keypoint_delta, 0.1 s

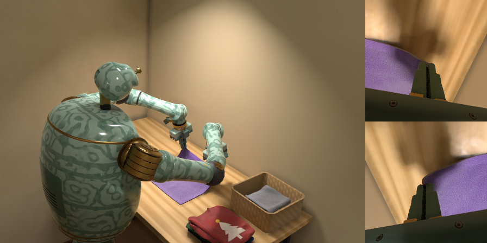R 212 942 1536, 18 97 16, -74 24 -63, 3. L 59 940 1727, 19 97 16, 74 -25 62, 3. Base. Camera 1041, 2 42 91, 100 -6 0

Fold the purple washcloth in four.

R502505503501499501508498507 L502505503500500499507499505 B500500500
